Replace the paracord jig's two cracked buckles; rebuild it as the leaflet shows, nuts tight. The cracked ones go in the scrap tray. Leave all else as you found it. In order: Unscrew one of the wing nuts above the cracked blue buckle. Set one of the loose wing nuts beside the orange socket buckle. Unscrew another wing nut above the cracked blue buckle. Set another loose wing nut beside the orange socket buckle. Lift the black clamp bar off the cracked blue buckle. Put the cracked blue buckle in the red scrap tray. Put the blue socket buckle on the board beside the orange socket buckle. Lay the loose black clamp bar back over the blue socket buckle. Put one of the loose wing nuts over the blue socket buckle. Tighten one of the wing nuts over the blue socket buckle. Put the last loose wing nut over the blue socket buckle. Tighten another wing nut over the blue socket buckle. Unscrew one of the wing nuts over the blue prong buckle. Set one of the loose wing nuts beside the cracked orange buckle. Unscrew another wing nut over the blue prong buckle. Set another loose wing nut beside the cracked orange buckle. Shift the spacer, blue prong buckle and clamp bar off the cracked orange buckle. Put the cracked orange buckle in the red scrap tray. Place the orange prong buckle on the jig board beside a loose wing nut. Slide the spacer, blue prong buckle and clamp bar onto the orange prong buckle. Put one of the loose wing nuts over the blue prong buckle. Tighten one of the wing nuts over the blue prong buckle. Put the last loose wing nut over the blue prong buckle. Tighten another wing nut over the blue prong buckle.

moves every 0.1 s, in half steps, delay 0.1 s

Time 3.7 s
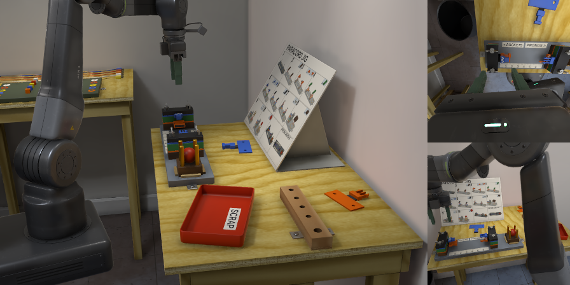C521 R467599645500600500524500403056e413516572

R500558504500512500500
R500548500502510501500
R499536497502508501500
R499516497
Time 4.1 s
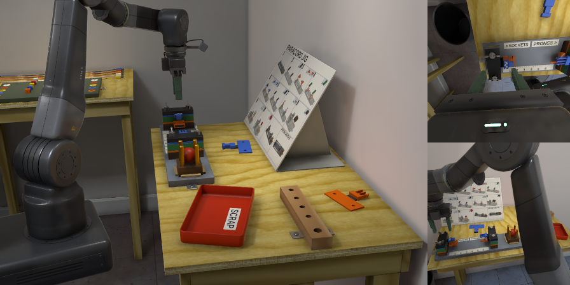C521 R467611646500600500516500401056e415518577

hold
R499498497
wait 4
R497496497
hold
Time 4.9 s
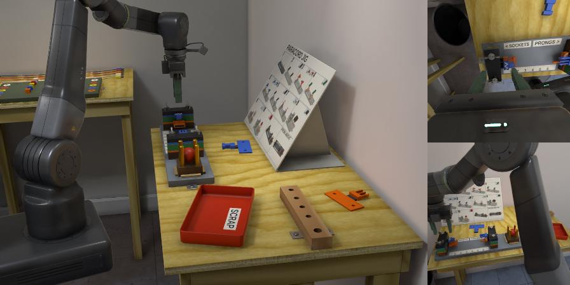C521 R467612646500600500515500401056e416518577

R499498497
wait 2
R496498498500502500480
R491498500
R488498501
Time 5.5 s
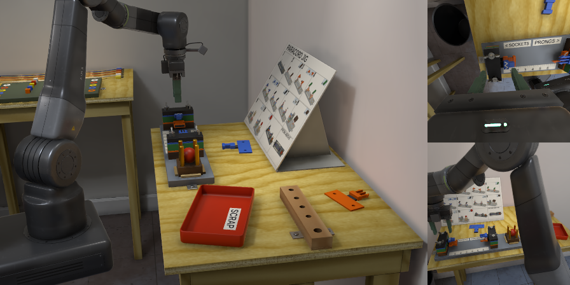C521 R466612646500600500514500401056e415518577

R488498501
R489502499
R489504499
R492506498
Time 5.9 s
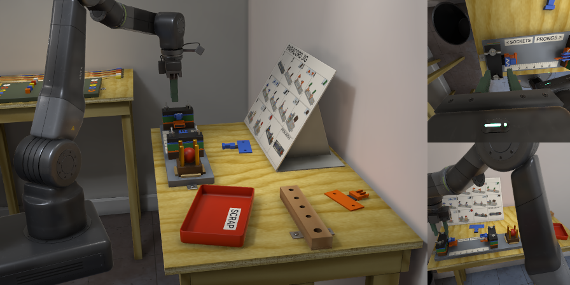C521 R464612647500600500514500401036e414518577

R495508498
R496510498
R498512499
R501518498
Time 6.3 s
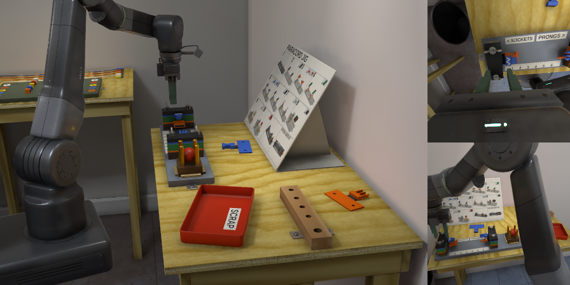C521 R463614647500600500514500401036e414518578

R501522498500498500500
R499514497
R499504497
hold
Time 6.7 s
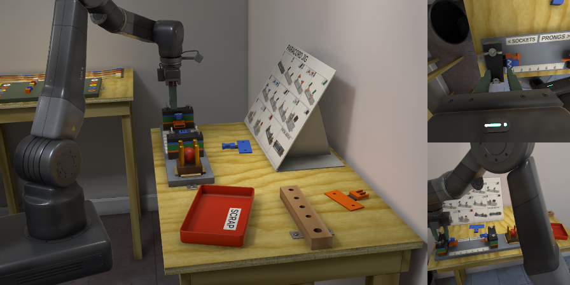C521 R463618647500600500515500401036e415519579

hold
R493498497
R486498496
R485498495
R485498495
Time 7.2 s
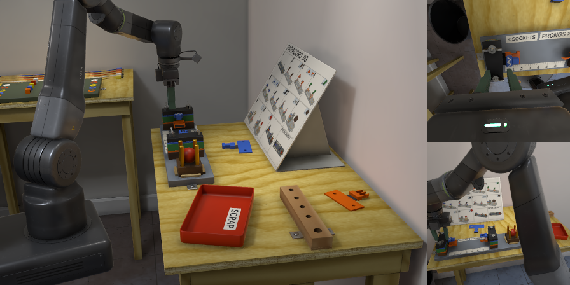C521 R461618647500600500515500401036e414519579

R483498494
R478498494
hold
R489498495
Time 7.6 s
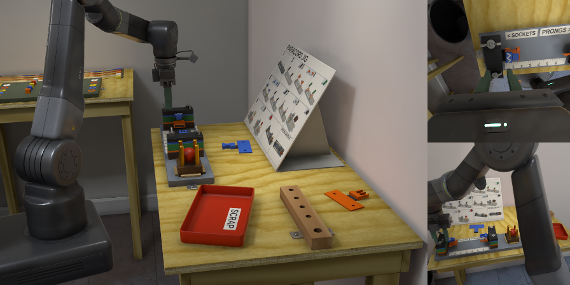C521 R459618646500600500514500401036e413518577

hold
hold
R487500499500500500500
R477498494
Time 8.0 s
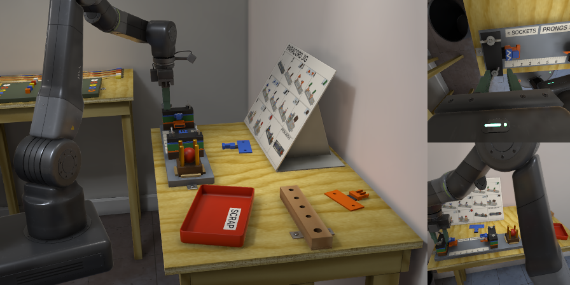C521 R458618646500600500515500401036e412518577

R474498479
R484498464
R508498459
R531498466
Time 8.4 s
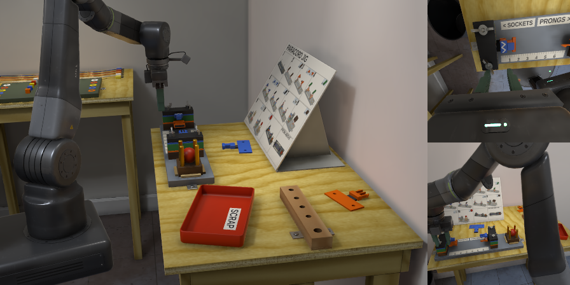C521 R454618641500600500515500401037e410516573

R547498484
R550498505
R532500532
R502500547
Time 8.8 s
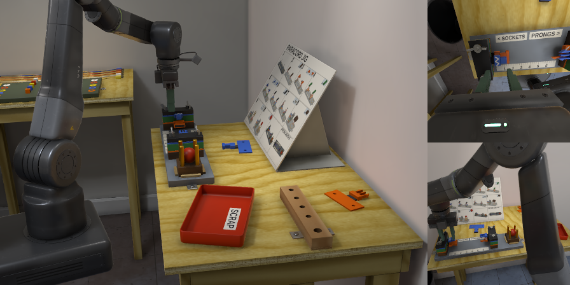C521 R463618640500600500515500401036e413517574

R473498534
R456498510
R450498484
R460498466
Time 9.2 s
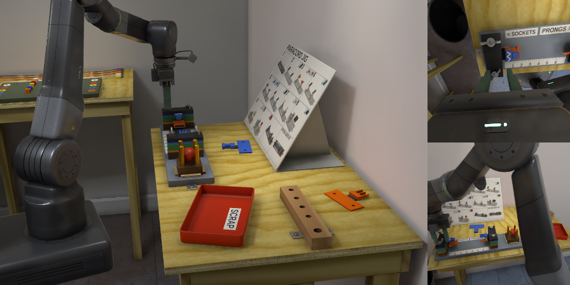C521 R457618646500600499515499401036e412518577

R493498457
R526496457
R545498474
R551502499
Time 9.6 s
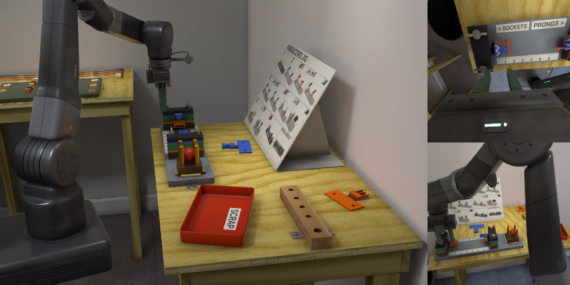C521 R457617639500600500515500401036e410515571

R537500530
R512498545
R481498537
R458498516
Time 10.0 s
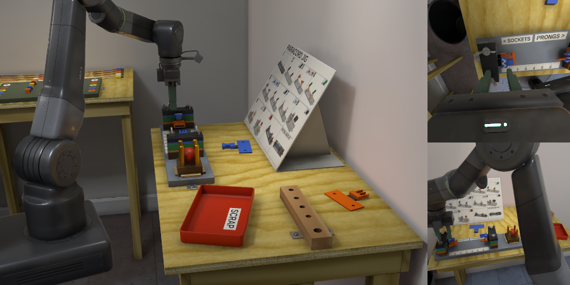C521 R463618645500600499515499401035e414518577

R448498489
R453498472
R484498458
R520498452
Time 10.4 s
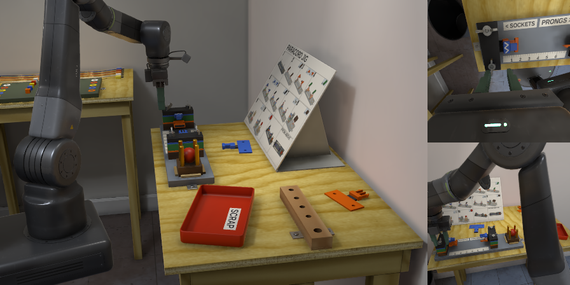C521 R454618643500600500515500401037e410516574

R540498470
R550500497
R541500525
R520500542
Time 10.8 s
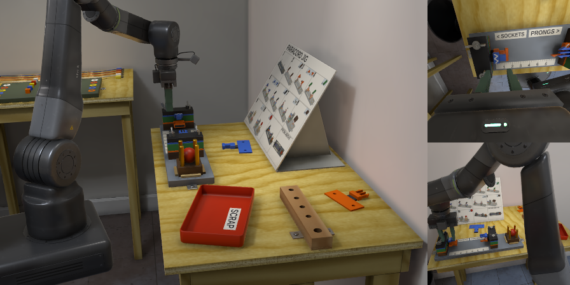C521 R462617639499600500515500401036e412516573

R487498538
R460498521
R446498497
R448498479
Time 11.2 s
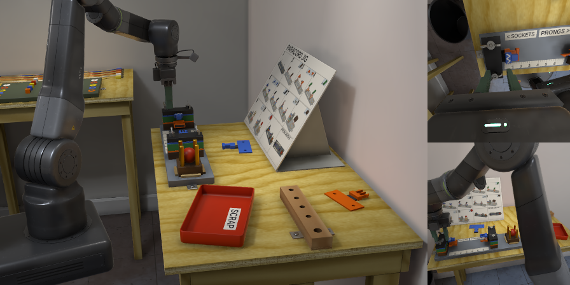C521 R459618646500600499514499401036e413518577

R476498461
R511496448
R536498464
R548498491
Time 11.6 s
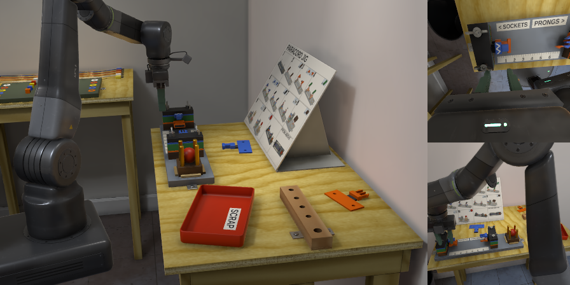C521 R456617638500600500515500401036e410515571

R543500522
R526498538
R494498537
R467498529
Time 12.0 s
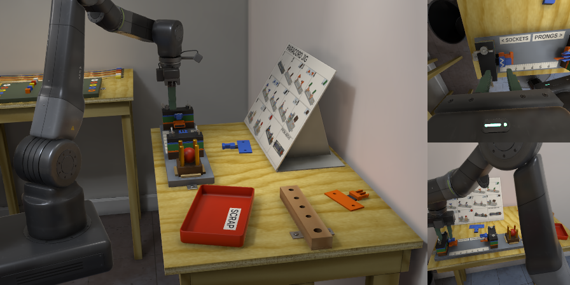C521 R463617643500600499515499401035e414518576

R450498508
R447500487
R470498460
R502498448
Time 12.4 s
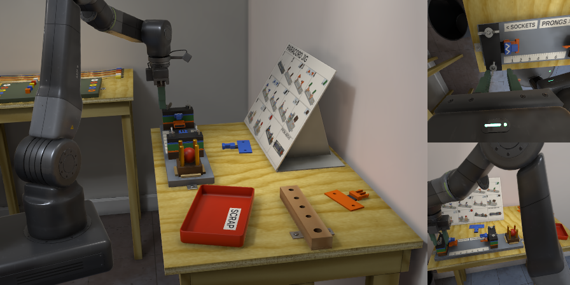C521 R454617644500600500515499401036e410517575

R530498463
R546496490
R544498518
R531500534
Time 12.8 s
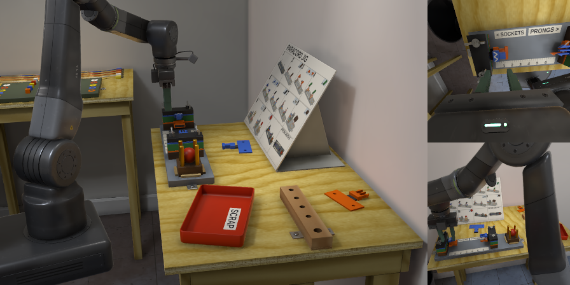C521 R461617639500600500515500401036e411516572

R503500537
R480498528
R473498512
R474498499
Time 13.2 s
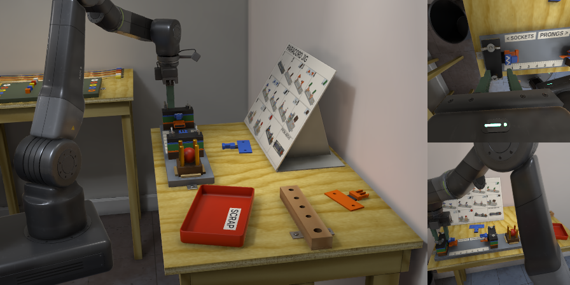C521 R461617646500600499515499401036e413518578

hold
R495498496
hold
hold
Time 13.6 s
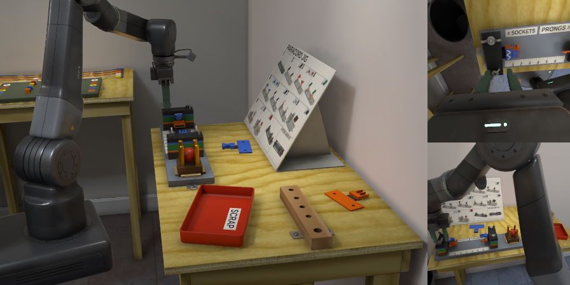C521 R458617646500600500515500401036e412518577

R498508505500500500489
R497516512500500500464
R498512510
hold
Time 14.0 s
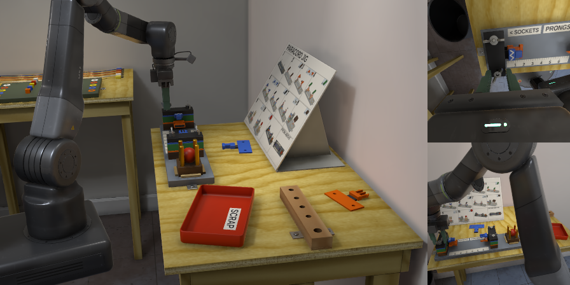C521 R458619648500600499515499401021e412518579

hold
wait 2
R501494498
R501490498
hold
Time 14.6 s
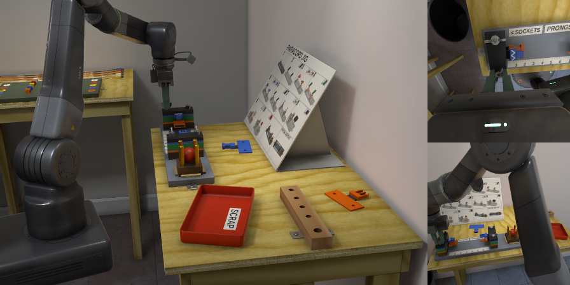C521 R458619648500600500515500401014e412519579

R500496496
hold
hold
R499486497
R501476494
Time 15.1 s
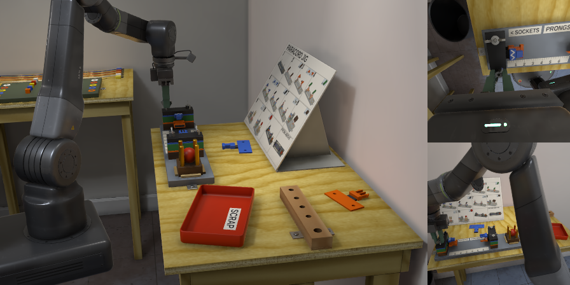C521 R458618648500600500515500401014e412518579

R499476478
R499484460
R499496445
R499508440
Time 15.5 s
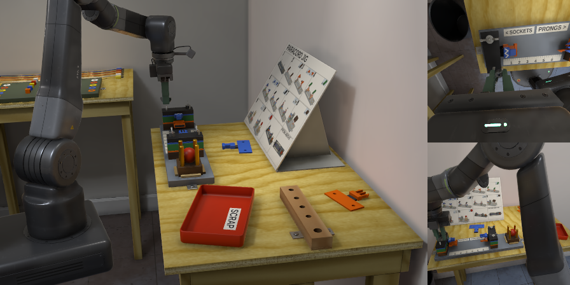C521 R458614644500600500515500401014e411516574

R498528455
R499548478
R500566491
R500574496
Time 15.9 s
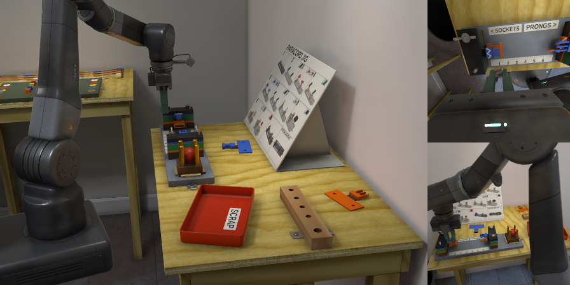C521 R457620634500600500515500401014e410515570

R501564498
R501550498
R499534497
R499520497500500500510
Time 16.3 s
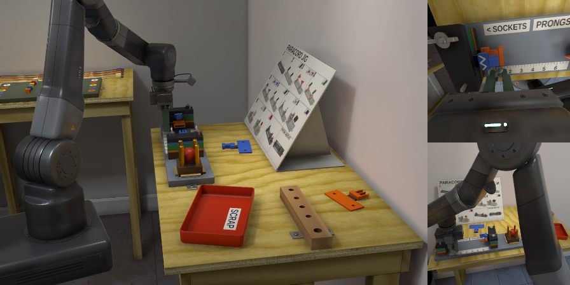C521 R458635634500600499515499401014e414518577

R498508499
hold
hold
R500506500
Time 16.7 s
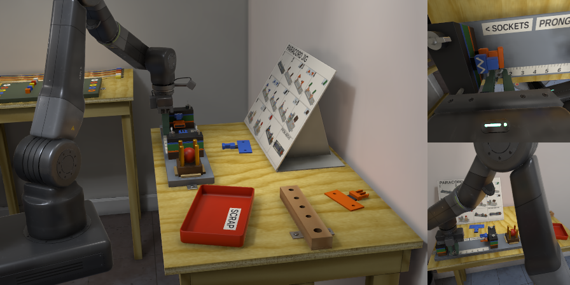C521 R457637634500600499515499401023e414518578

R500506500
hold
R500506500500500500500
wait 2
R500492500
R500474500
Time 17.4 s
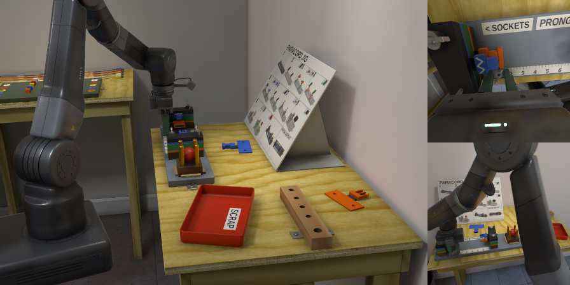C521 R457636634500600500515500401024e414518578

R499444497
R499424497
R499418497
R501424498500500500512
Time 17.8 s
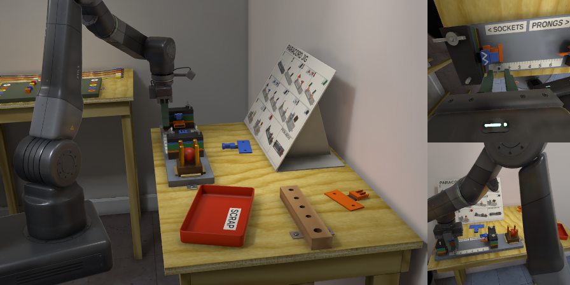C521 R457626634500600500515500401024e412516573

R505442502
R514462508
R538478524
R559488538
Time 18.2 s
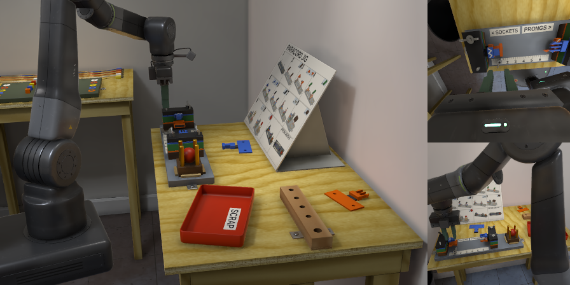C521 R459613635500600500515500401025e410514568

R574498549
R575504552
R559512540
R536516523
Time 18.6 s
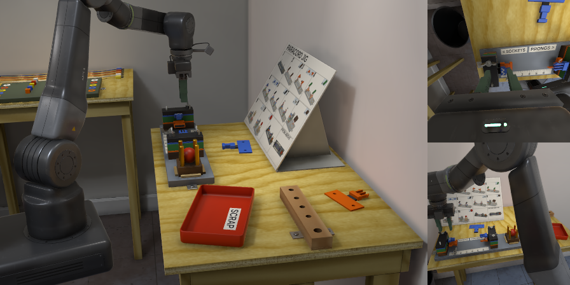C521 R474612646500600499515499401036e419520579

R516522509
R504524500
R499516497
R497504497
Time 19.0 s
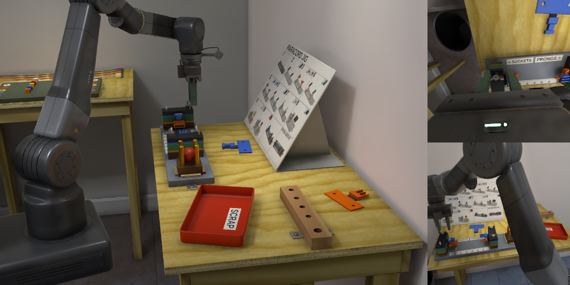C521 R479617649500600499515499401036e423523584

hold
hold
R493498497
R485498495
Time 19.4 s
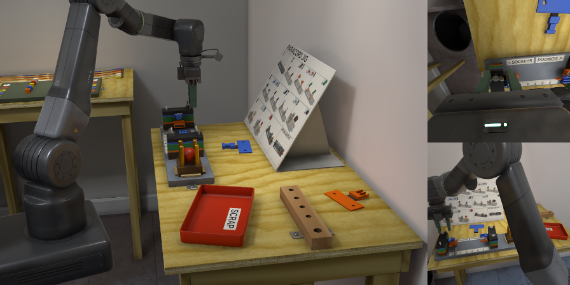C521 R479618649500600500515500401036e423523585

R480498495
R477498494
R466498493
R467498491
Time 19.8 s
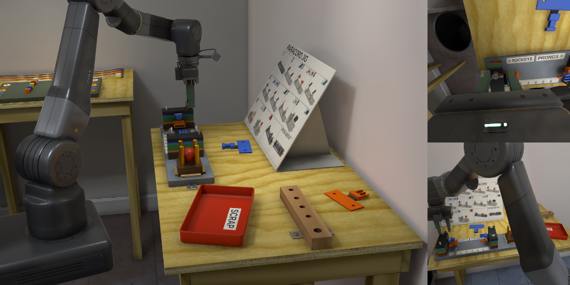C521 R477618649501600500514500401036e421522583

R474498479
R485498467
R507498461
R529498465
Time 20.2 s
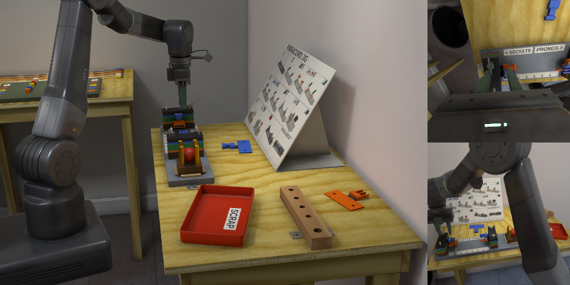C521 R471618645500600500515500401037e418520580

R548498482
R550498505
R532498530
R503498546
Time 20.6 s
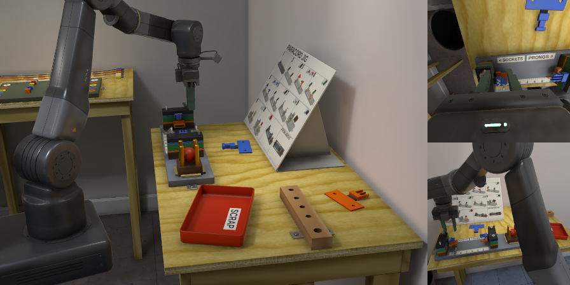C521 R479618642500600500515500401036e422521580

R473498534
R455498512
R450498484
R460498468
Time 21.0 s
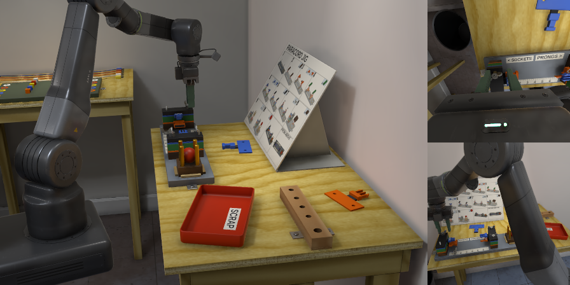C521 R476618648500600499515499401036e421522583

R492496459
R525498461
R545498474
R549498498
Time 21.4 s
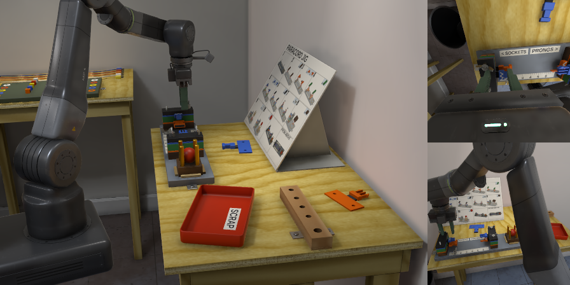C521 R473618642500600500515500401037e419519578

R536498527
R511498547
R481498537
R458498516
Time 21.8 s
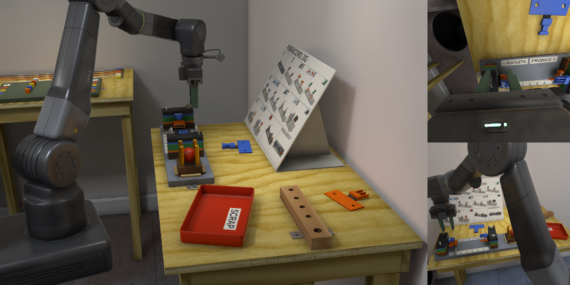C521 R480617646500600499515500401036e423523583

R448498489
R453498472
R483498459
R517498457
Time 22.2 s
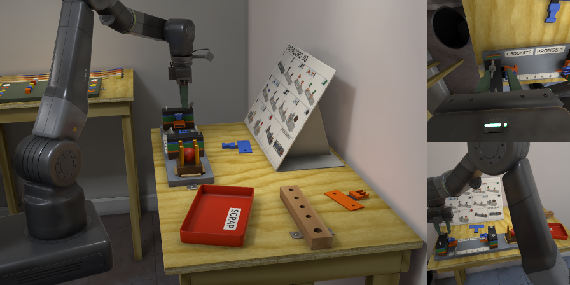C521 R471617646501600500515500401036e418520580

R540498470
R549498494
R540498523
R520500542
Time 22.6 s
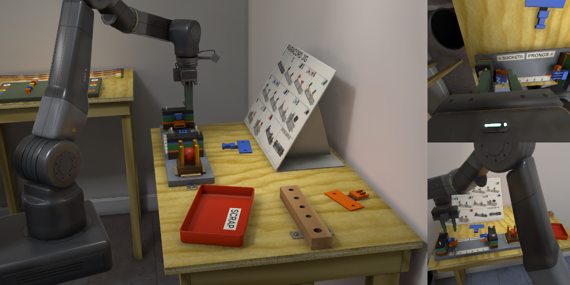C521 R478617641500600500515500401036e421520579

R487498538
R460498521
R448498498
R450498479
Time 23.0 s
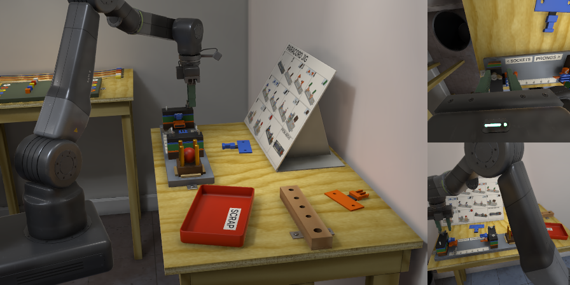C521 R477617648500600499515499401036e421522583

R479498460
R511498452
R536498466
R546498490
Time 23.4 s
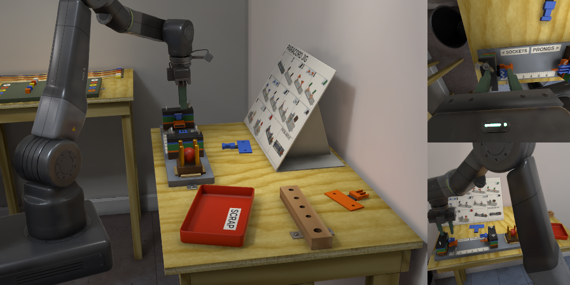C521 R472617642500600500515500401037e418519578

R542498519
R526498538
R496498538
R465498528
